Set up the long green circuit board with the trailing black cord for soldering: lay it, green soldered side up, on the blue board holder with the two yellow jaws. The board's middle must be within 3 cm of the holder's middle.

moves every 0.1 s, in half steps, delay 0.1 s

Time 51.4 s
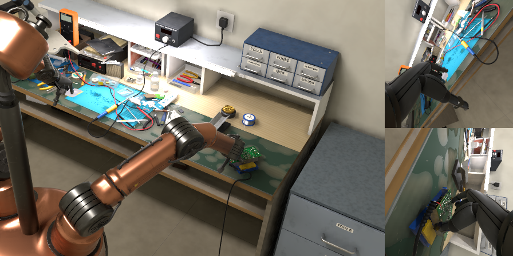C538 R572804609557578525460499592037t511504604i512569605m505538552r491536547e514724529 L403778651486599508450500413059t513509604i513412604m505463562r491466555e368686573

R498496501t500493500i500512500m500499502r500499502
R500494500t502486498i501516499m500499505r500499504
R500484500t502488499i501511500m500498506r500498506
R500470500t501495499i501507499m500499506r500498505
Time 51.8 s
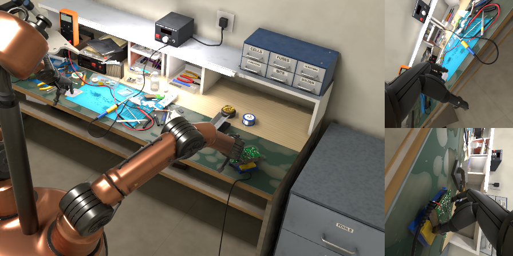C538 R572803609557578525460499592050t511496604i512580605m505537554r491535548e514723529 L403778651486599508450500413059t513509604i513412604m505463562r491466555e368686573

R498452497m500500505r500499505
R492436488t500502501
R474428472m500501502
R457428454t501500500
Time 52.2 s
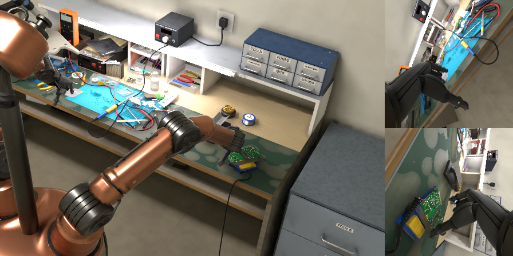C538 R571793608557578525460499592057t512491603i513585605m505536561r491533555e511716528 L404778651486599508450500413059t513509604i513412604m505463562r491466555e368686573

R440442439m500500501
R433460432
R431470428e482440416
R434476429
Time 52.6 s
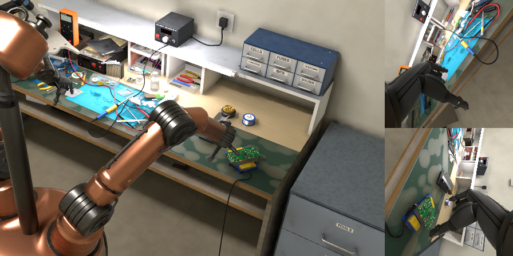C538 R559781596557578526460499592057t513491604i513585605m505537562r491534555e506699514 L403778651486599508450500413059t513509604i513412604m505463562r491466555e368686573

R443482439
R454488456
R476494478t499500500
R493498493
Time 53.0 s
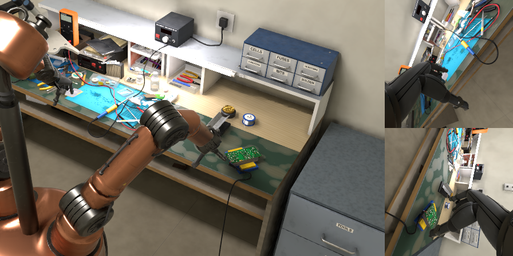C538 R547776583557578525460499592057t513491603i513585605m505537562r491534555e501690500 L403778651487599508450500413059t513509604i513412604m505463562r491466555e368686573

hold
hold
hold
hold
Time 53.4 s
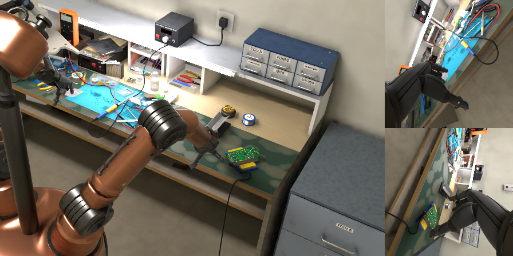C538 R546776582557578525460499592057t512491603i513585605m505537562r491534555e500689499 L404778651486599508450500413059t513509604i513412604m505463562r491466555e368686573

hold
hold
hold
hold
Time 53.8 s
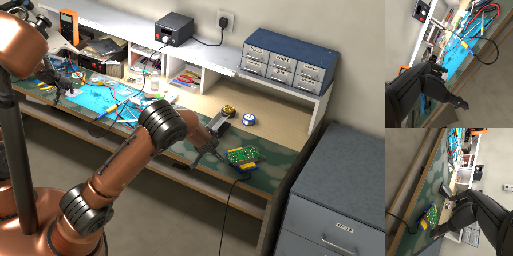C538 R546776582557578525460499592057t512491603i513585605m505537562r491534555e501689499 L403778651486599508450500413059t513509604i513412604m505463562r491466555e368686573

hold
hold
hold
hold
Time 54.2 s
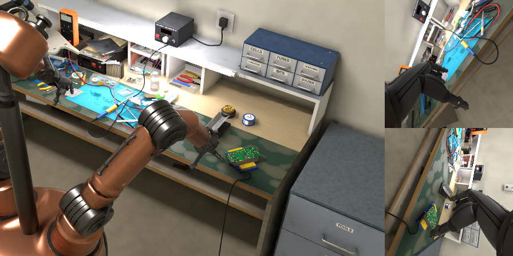C538 R546776582557578525460499592058t512491603i513586605m505537562r491534555e501689499 L403778651486599508450500413059t513509604i513412604m505463562r491466555e368686573

done
